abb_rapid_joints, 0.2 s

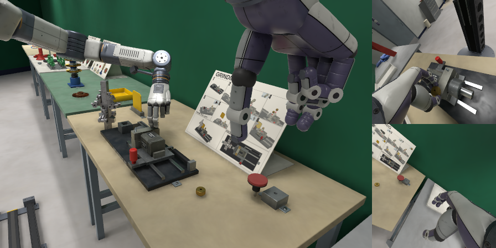R joints -17 116 18 120 91 -45 36, 501 -328 367, 0 0 -100, 98 17 0, 71, tips 15 4 124, 23 90 126, 6 90 125, -10 41 66, -22 39 59. L joints 56 52 -65 77 108 -83 -94, 511 292 119, 1 -1 -100, 35 93 0, 20, tips 15 -30 124, 24 -65 125, 6 -65 124, -10 -43 56, -22 -42 51. Torso joints 779. Base. Camera 328 -535 466, 32 87 -38, 94 -33 4
T_ROB_R: MoveAbsJ [-16.7,116.5,18.0,119.7,90.6,-45.2,36.1], vmax, fine, tool0;
T_ROB_R: g_MoveTo 70.8;
T_ROB_R: Set_thumb [14.9,3.8,124.1];
T_ROB_R: Set_index [23.4,89.6,125.6];
T_ROB_R: Set_middle [6.4,89.6,125.4];
T_ROB_R: Set_ring [-9.9,40.7,65.7];
T_ROB_R: Set_little [-21.7,39.5,59.4];
T_ROB_L: MoveAbsJ [55.8,52.3,-64.9,77.0,108.4,-83.3,-94.3], vmax, fine, tool0;
T_ROB_L: g_MoveTo 20.2;
T_ROB_L: Set_thumb [14.7,-29.6,123.6];
T_ROB_L: Set_index [23.6,-65.0,124.7];
T_ROB_L: Set_middle [6.3,-64.5,124.4];
T_ROB_L: Set_ring [-10.1,-42.9,55.8];
T_ROB_L: Set_little [-22.0,-42.1,50.8];
Set_torso [778.9];
Set_base [0.0,0.0,0.0];

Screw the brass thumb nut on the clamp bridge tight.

T_ROB_R: MoveAbsJ [-16.6,116.2,17.9,119.8,90.4,-45.1,36.1], vmax, fine, tool0;
T_ROB_R: g_MoveTo 71.0;
T_ROB_R: Set_thumb [14.8,4.0,124.2];
T_ROB_R: Set_index [23.5,89.4,125.6];
T_ROB_R: Set_middle [6.5,89.5,125.4];
T_ROB_R: Set_ring [-9.9,40.8,65.3];
T_ROB_R: Set_little [-21.5,39.5,59.4];
T_ROB_L: MoveAbsJ [61.9,44.6,-70.8,68.9,104.9,-98.9,-116.8], vmax, fine, tool0;
T_ROB_L: g_MoveTo 5.0;
T_ROB_L: Set_thumb [15.7,-48.6,117.6];
T_ROB_L: Set_index [22.2,-55.1,121.8];
T_ROB_L: Set_middle [6.1,-56.4,121.2];
T_ROB_L: Set_ring [-10.6,-42.4,56.3];
T_ROB_L: Set_little [-21.6,-42.1,50.8];
Set_torso [779.8];
Set_base [0.0,0.2,0.0];
